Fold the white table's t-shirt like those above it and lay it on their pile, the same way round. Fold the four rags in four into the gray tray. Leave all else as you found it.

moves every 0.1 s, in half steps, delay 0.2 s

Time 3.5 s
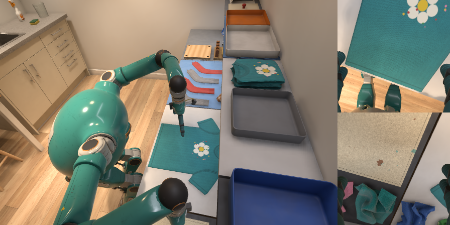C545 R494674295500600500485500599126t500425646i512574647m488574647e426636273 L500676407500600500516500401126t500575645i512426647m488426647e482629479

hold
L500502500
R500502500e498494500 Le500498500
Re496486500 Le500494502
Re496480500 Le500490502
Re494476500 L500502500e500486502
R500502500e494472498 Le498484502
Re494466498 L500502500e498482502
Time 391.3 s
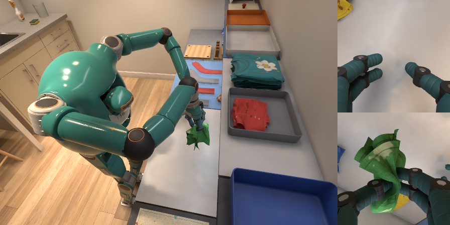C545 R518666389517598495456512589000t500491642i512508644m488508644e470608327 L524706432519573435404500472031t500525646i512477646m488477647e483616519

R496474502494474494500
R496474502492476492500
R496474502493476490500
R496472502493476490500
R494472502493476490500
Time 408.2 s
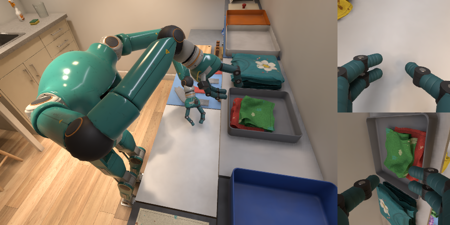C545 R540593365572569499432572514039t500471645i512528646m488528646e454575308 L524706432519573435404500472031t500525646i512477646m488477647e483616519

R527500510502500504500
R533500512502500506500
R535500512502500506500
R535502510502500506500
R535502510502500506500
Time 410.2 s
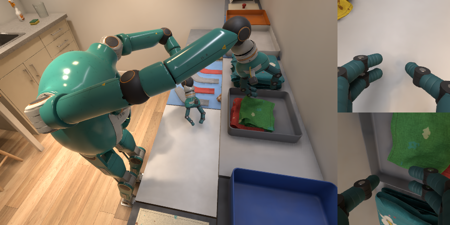C545 R569604375552585503416551517039t500471645i512528646m488528646e471577352 L524706432519573435404500472031t500525646i512477646m488477647e483616519

R476526505
R478524505e497506456
R484522503
R490520503
R494514502
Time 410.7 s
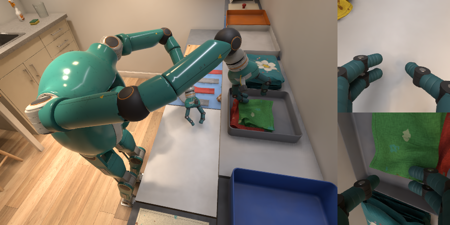C545 R564611376551586503415550518039t500471645i512528646m488528646e471581340 L524706432519573435404500472031t500525646i512477646m488477647e483616519

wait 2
R500500500
hold
R500500500
R500494500
R498486500
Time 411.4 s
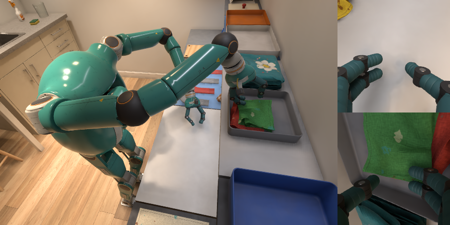C545 R563613377551586504415550518039t500471645i512528646m488528646e471583337 L524706432519573435404500472031t500525646i512477646m488477647e483616519

R498476498498500498500
R496470498498500496500
R492468496498500494500
R486468493498500492500
R478468491499500490500
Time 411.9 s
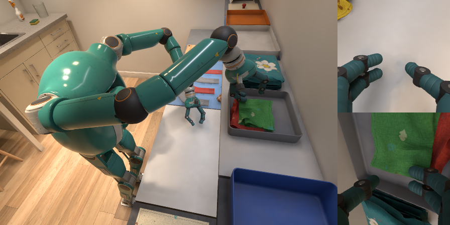C545 R562608376553585503416552517039t500471645i512528646m488528646e470580337 L524706432519573435404500472031t500525646i512477646m488477647e483616519

R473468486499500488500
R471472484499500488500
R469476482499500490500
R469480482497500490500
R469484482497500490500
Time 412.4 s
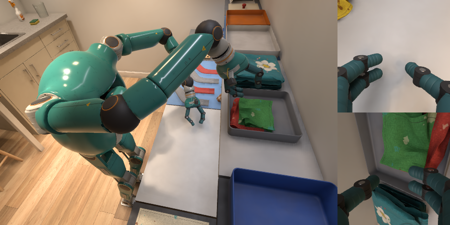C545 R556600373561579502422560516039t500471645i512528646m488528646e466577327 L524706432519573435404500472031t500525646i512477646m488477647e483616519

R469486480498500492500
R469486478498500492500
R467488476498500492500
R467490478498500494500
R469492478498500494500e472492466
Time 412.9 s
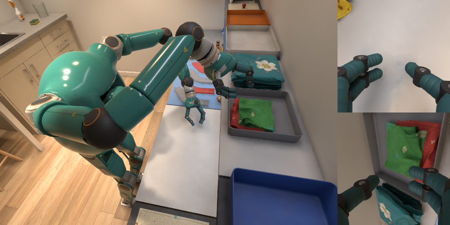C545 R547595367568573500428568515039t500471645i512528646m488528646e460576316 L524706432519573434404500472031t500525646i512477646m488477647e483616519

R473494478498500494500
R479496483
R487502489500500498500
R494502496
R498500498
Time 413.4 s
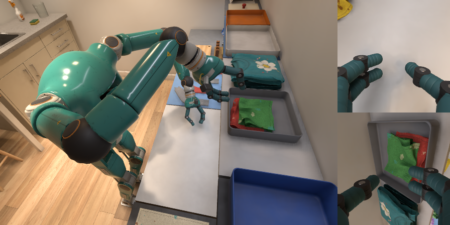C545 R540593362572569499431571514039t500471645i512528646m488528646e453575307 L524706432519573435404500472031t500525646i512477646m488477647e483616519

hold
hold
R492500500t500504500i500497500m500496500 L504496498500498500500t500504500i500496500m500496500
R480500499500498500500t500505500i500496500 L508490496502494500500
R466502496502498500500t500505500m500496500 L513484491504492500500i500497500
R454508491504496502500i500496500m500496500 L517480485506490502500
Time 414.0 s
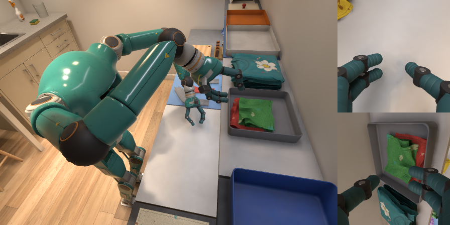C545 R539594362572569499432572514038t500472645i512528646m488528646e452575306 L524706432519573435404500471032t500525646i512476647m488476647e483615519

R448512493504496502500t500501500i500499500m500500501 L521478481506488504500e545414418
R444514493506496502500t500507498i500496499m500495499 L525476481506486504500e544406396
R446518493506496502500t500501500i500498500m500498500 L531480484508484502500e534420398
R450522493506496504500t500506498i500496499m500495498 L533486484510486503500e521446413
R454524493510498505500t500497501i500499501m500500501 L533490478508488500500e514466425
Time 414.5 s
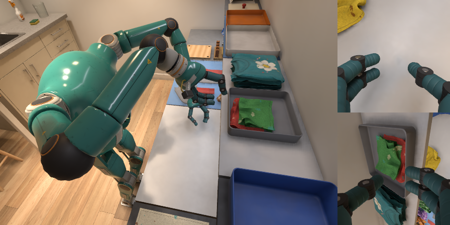C545 R526596360571570504430570514025t500480645i512522646m488522646e443577296 L530700427525577441408499461039t500529646i512473647m488473647e495592496

R456530493518500507500i500500501 L534492472506488500500e512478431
R458540492522500507500m500501501 L534498466508488500500e510486430
R459542490522500507500 L538496460508488498500e506488428
R461546490522500507500 L536496458506490498500e504494432
R464556492522500509500 L536500458506490500500e504500434
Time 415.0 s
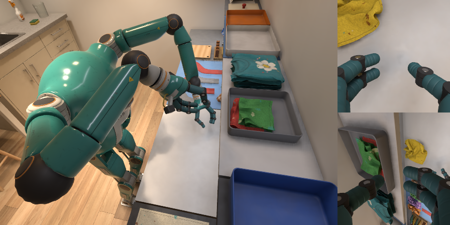C545 R513605358568572515427564523026t500478645i512521647m488521647e433582287 L540698420531581450413502450039t500529646i512473647m488473647e498586478

R470558494522500509500 L536500458506488500500e500502434
R478554493522500507500 L534496458506488500500e498500436
R484552491524500507500 L530496462506490500500
R490556491524500509500 L526504467506492500500
R494552492524500509500 L526500467506494498500
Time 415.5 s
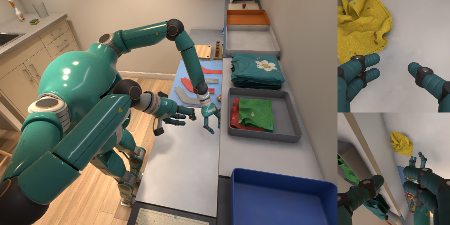C545 R505619356563572529423553536026t500478645i512521647m488521647e421589280 L550697409535583457419505442039t500529646i512473647m488473647e498587462

R496554492525500509500 L524502469506494500500
R497558490525500509500 L524506469506494500500
R496558492525500509500 L522506471506494500500
R496558492525500509500 L520508471506494500500
R498558494526500507500 L522508473506494500500
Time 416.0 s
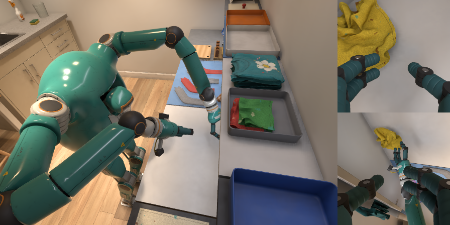C545 R503632355557569544419538546026t500478645i512521647m488521647e415594277 L556698401537585464422507438039t500529646i512473647m488473647e497591453

R500558496526500507500 L519508475506494500500
R502560498525500509500e496532498 L519508477506494500500
R502560500525500509500 L517510477504496500500e499538488
R504560500525502509500 L517512479504496500500e500544496
R504556502524502509500 L515518485504496502500
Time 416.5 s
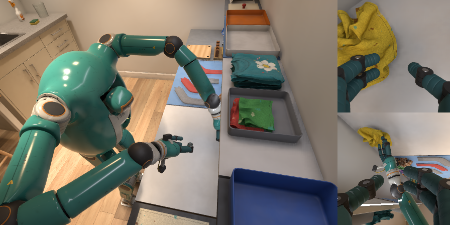C545 R503648354552561560417519553026t500478645i512521647m488521647e412603276 L561700394538588471426511434039t500529646i512473647m488473647e496598446

R506544502520500505500 L517510485504496500500
R504536502514500505500 L509510488504498500500
R502526502510500503500 L504508492
R502512502 Le502512504
hold
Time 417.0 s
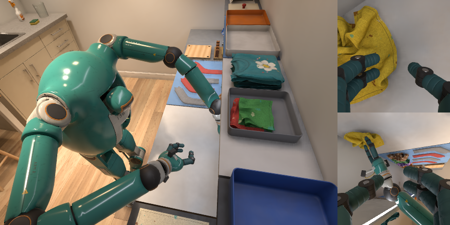C545 R504661355548551571417502555026t500478645i512521647m488521647e412616276 L565704390538589475427512432039t500529646i512473647m488473647e495608443

R500500502500500502500 L500500502500498500500
L500500498
R500500500500500500500 L500500498
hold
R500500500 L502504500
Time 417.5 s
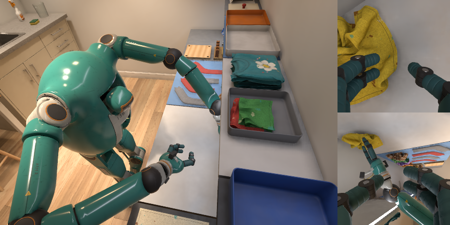C545 R504663355548550572417500555026t500478645i512521647m488521647e412618276 L565704389538589476428512432039t500529646i512473647m488473647e495610443

L504506498
L502512496
L504516494e498532502
L506522496e494542500
L508524498500500500500e492540494
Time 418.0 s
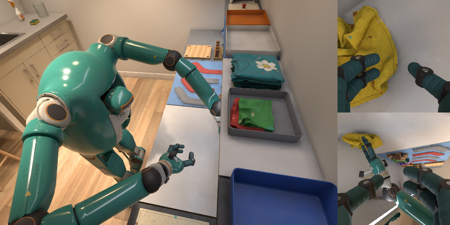C545 R504663355548550572417500555026t500478645i512521647m488521647e412618276 L566706389538589476428512432039t500529646i512473647m488473647e495614443

L506522496
L502524494
L504520496
L502520498
L502516500
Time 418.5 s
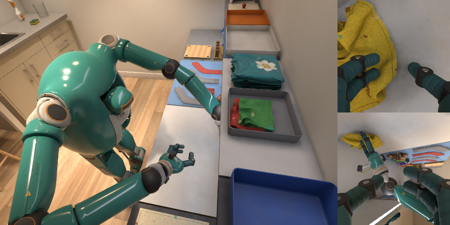C545 R504663355548550572417500555026t500478645i512521647m488521647e412618276 L567711388538589476428512432039t500529646i512473647m488473647e493623441

L500510500
L500506500
hold
hold
Lt500496500i500504500m500504500
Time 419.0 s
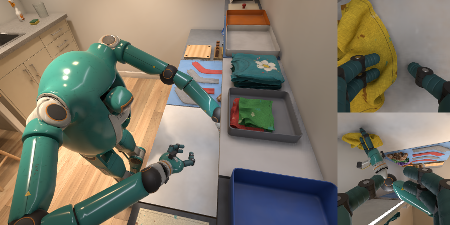C545 R504663355548550572417500555026t500478645i512521647m488521647e412618276 L568714388538589475428512432038t500528646i512473647m488473647e490628439

Lt500495500i500505500m500505500
Lt500495500i500505500m500505500
L502504502t500495500i500505500m500505500
Lt500495500i500505500m500505500
Lt500495500i500505500m500505500
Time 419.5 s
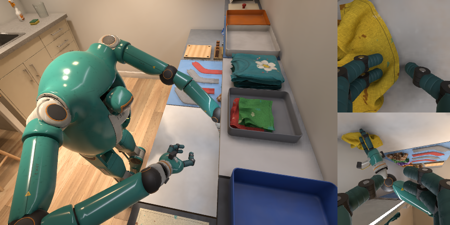C545 R504663355548550572417500555026t500478645i512521647m488521647e412618276 L568714387538589475428512432028t500523645i512478647m488478647e490629439

Lt500495500i500505500m500505500
Lt500495500i500505500m500505500
Lt500495500i500505500m500505500
Lt500495500i500505500m500506500
Lt500495500i500505500m500506500
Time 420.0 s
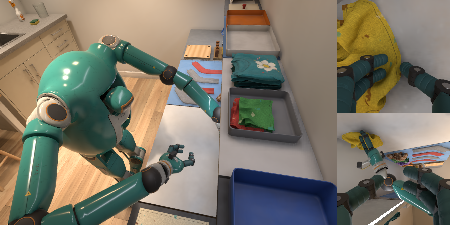C545 R504663355548550572417500555026t500478645i512521647m488521647e412618276 L568714388539589476428513432016t500516645i512485647m488483647e490629439

Lt500495500i500505500m500506500
Lt500495500i500505500m500507499
Lt500495500i500505500m500507499
Lt500495500i500505500m500507499
Lt500495500i500505500
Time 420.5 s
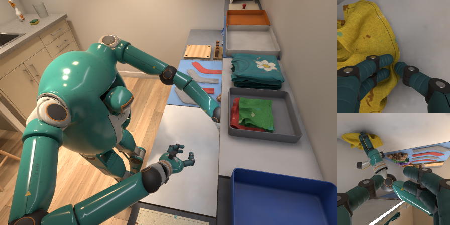C545 R504663355548550572417500555026t500478645i512521647m488521647e412618276 L568714388539589476428513432002t500509645i512492647m488488647e490629439

Lt500495500i500506500m500506500
Lm500506500
Lm500507499
Lt500496499m500508499
Lm500508499
Lt500492496i500506497m500507497
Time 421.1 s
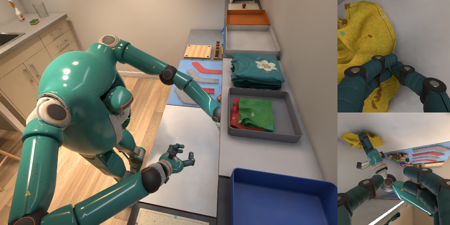C545 R504663355548550572417500555026t500478645i512521647m488521647e412618276 L568714388539589476428513432000t500505647i512497648m488492648e490629439

Lt500480489i500515492m500516492
Lt500471481i500522487m500524487
Lt500469479i500523486m500527485
hold
hold
L494502498
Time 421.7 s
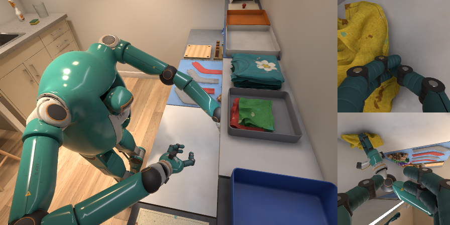C545 R504663355548550572417500555026t500478645i512521647m488521647e412618276 L568714388539589476428513432000t500502645i512502646m488492647e490629439

L494494500
L494482502498500502500
L494470504496500500500t500474482i500518489m500525487
L490466505t500479487i500514492m500520490
L486466505498500500500t500485492i500509495m500516493
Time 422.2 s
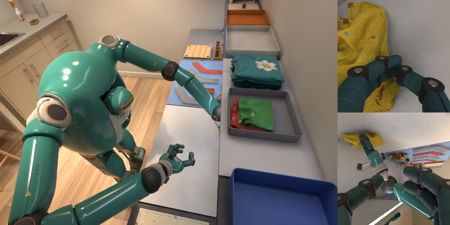C545 R504663355548550572417500555026t500478645i512521647m488521647e412618276 L567711388538589475428512432000t500501645i512503645m488493647e492624441

L486468505496502500500t500486493i500508496m500514494
L484468507496504500500
L482468507496502500500e510452527
L478468507494502500500e508454529
L476470507494504500500e504456526
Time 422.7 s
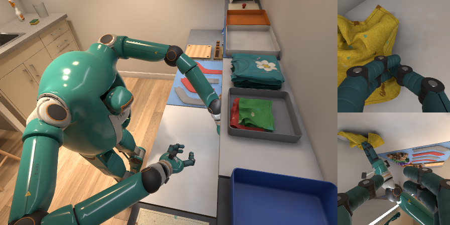C545 R504663355548550572417500555026t500478645i512521647m488521647e412618276 L563702389539588472427511433000t500502645i512501646m488492648e496608447

L476470507496504500500e503456522
L474476506496502502500e503462522
L476480507496502500500e503468520
L484482505e501476516
L488488503498502500500e499486510
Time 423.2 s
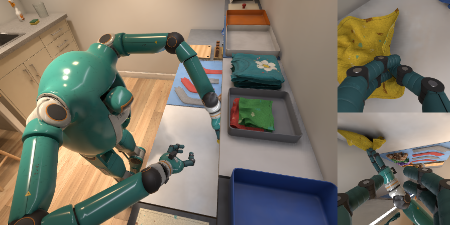C545 R504663355548550572417500555026t500478645i512521647m488521647e412618276 L557695391538586467426507434000t500501645i512501646m488492648e498596453

L492496502e500494506
Le500498502
hold
hold
hold
